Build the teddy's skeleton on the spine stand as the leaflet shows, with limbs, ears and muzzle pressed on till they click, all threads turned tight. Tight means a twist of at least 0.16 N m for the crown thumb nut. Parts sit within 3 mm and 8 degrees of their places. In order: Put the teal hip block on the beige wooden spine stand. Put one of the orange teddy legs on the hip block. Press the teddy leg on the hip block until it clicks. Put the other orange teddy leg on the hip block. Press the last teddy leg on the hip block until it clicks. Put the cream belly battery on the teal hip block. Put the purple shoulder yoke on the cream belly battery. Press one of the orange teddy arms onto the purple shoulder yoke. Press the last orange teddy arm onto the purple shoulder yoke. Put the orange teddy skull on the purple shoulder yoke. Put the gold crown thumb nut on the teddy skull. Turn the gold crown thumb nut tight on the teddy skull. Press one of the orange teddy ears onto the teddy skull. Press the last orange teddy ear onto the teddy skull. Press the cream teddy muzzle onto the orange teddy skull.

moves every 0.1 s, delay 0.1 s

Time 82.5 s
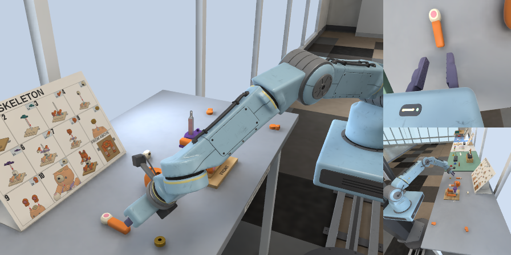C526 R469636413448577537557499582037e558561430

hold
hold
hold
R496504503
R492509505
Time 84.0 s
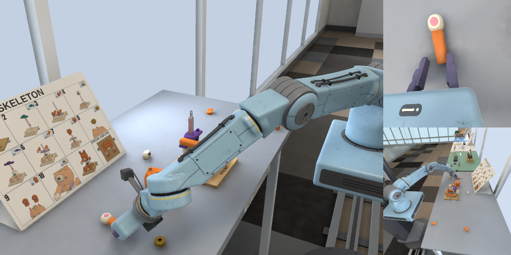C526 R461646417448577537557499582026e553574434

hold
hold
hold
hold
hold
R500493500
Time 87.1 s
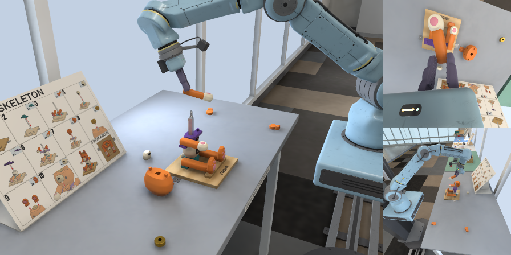C526 R499587488545587479480486403020e555525485

R513541526507524482500e482526507
R508552518506516487500
R505555510504509492500
R503548506502504497500
R501533501
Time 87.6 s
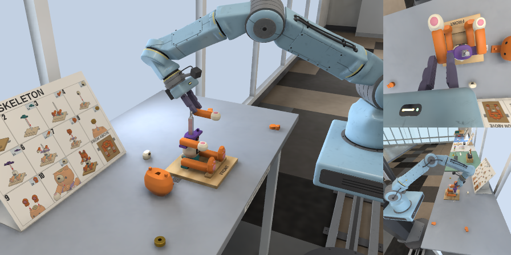C526 R504612497556578471453501412020e546539487

R500519500
R500509500
R500503500
hold
hold
R500502500500500499500
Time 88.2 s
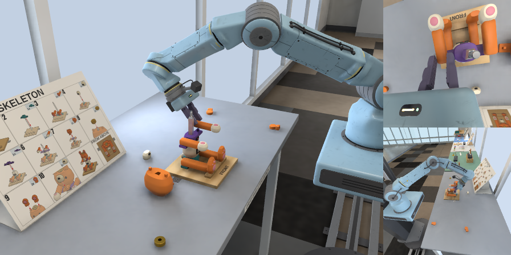C526 R504617496556578472453502412020e545542487

R500505500500501498500
R500506500
R500505500
R500504500
R500504500
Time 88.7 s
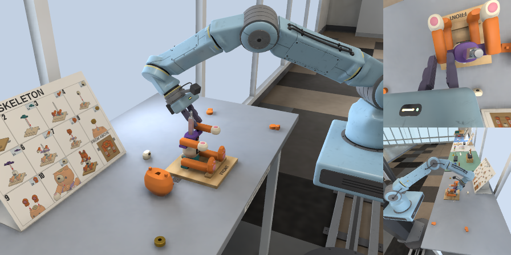C526 R504620496557577471452502412020e544544487

R500503500
hold
hold
hold
R500502500498500499500
R501505501497500499500
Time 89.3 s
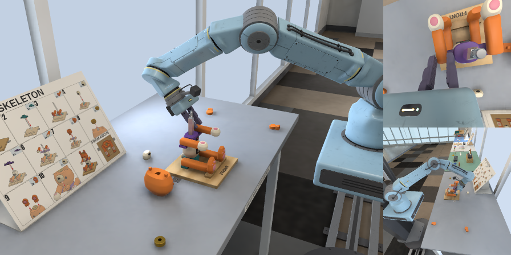C526 R504621496557577471452502412020e543545488

R501507501496500500500
R502508500496500502500
R502510499497500502500
R503511499498500501500
hold
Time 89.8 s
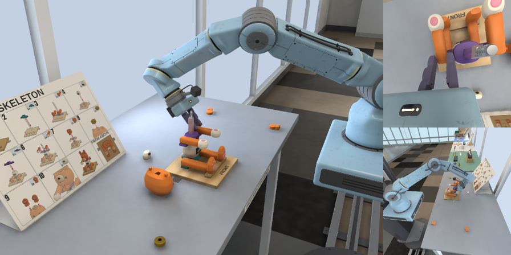C526 R504622497556576466452496412020e543545490

hold
R502507499
R501503499502500499500
R500499500503500498500
R499496500503500498500
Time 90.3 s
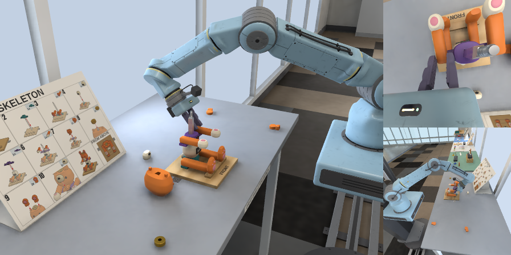C526 R504622497556576467452497412020e543545489

R499496500502500499500
hold
hold
hold
R500501500
R501502500500500500510
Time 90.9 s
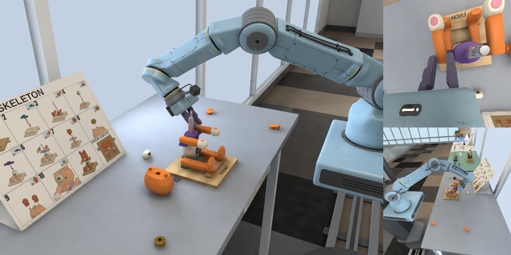C526 R504621497557576469452500412020e543545489

R501502500500500500508
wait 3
R500500500
hold
hold
R499496499
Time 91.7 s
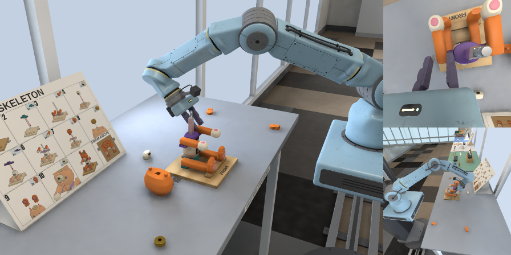C526 R504621497557576469452500412028e543545489

R498491498
R498484498
R498480501
R493482509499499501500
R487488517498497502540
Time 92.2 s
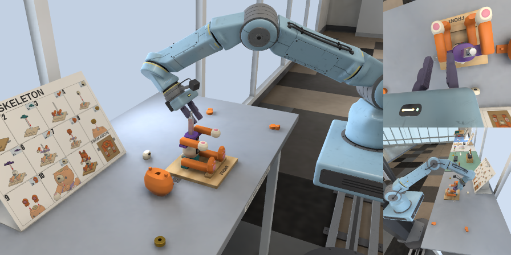C526 R503614497557576469453500412028e545542491

R478494517493488507540
R473496510488478514540
R476500495484470518537e497509505
R482503480483465520500e500498493
R485505470483461521500e503491487
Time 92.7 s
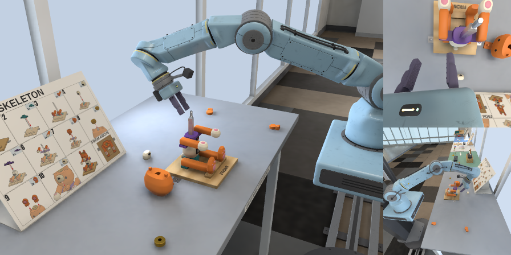C526 R491612500550582473490475404068e543547496

R488505467484461520500
R489505465485459520500
R489505464487459519500
R489504465489458518500
R489505465490457518500
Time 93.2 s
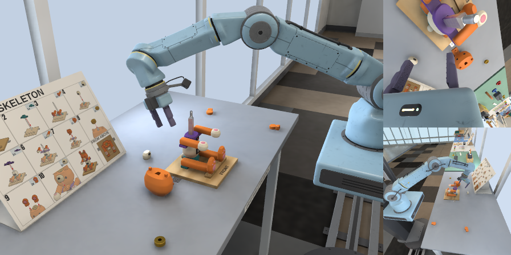C526 R485615482535592482567462437072e545542489

R489505465492457517500
R488505465493456516500
R488504465495456515500
R489505466496456514500
R490505468498456513500
